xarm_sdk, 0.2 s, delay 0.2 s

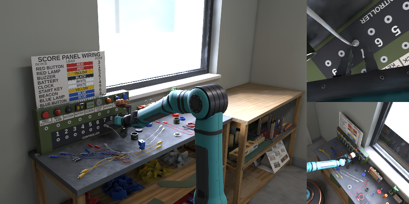R 818 27 932, 90 28 -33, -13 91 40, 25. Camera -524 739 1508, 76 -58 -28, -61 -80 1
arm.set_servo_cartesian([817.6, 26.6, 931.7, 129.4, 58.5, 142.2])
arm.set_gripper_position(190)

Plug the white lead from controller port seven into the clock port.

arm.set_servo_cartesian([750.9, 24.9, 987.9, 142.0, 55.4, 152.9])
